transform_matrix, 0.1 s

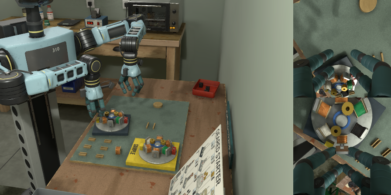R 365 38 98, 0 1 -100, 94 -33 0, 18, tips 19 -17 130, 19 17 130, -19 6 130, -19 -3 131. L 373 245 129, 0 0 -100, 99 17 0, 30, tips 18 23 131, 19 -23 131, -19 -23 131, -19 23 131. Base. Camera 1252 -618 733, -60 66 -46, 74 67 -1
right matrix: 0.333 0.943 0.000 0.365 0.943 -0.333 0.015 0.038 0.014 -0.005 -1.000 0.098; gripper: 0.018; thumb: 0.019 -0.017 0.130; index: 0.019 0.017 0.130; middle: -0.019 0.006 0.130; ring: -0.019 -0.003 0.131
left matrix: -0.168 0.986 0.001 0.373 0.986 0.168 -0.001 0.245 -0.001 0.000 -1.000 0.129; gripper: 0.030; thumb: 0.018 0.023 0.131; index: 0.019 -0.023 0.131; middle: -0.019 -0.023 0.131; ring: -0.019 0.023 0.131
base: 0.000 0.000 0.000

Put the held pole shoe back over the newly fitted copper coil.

right matrix: 0.334 0.943 0.006 0.365 0.943 -0.334 0.013 0.038 0.014 0.001 -1.000 0.094; gripper: 0.003; thumb: 0.019 0.012 0.116; index: 0.018 -0.027 0.095; middle: -0.019 -0.034 0.095; ring: -0.019 0.037 0.092
left matrix: -0.168 0.986 0.001 0.373 0.986 0.168 -0.001 0.244 -0.001 0.000 -1.000 0.129; gripper: 0.029; index: 0.019 -0.022 0.131; ring: -0.019 0.022 0.131
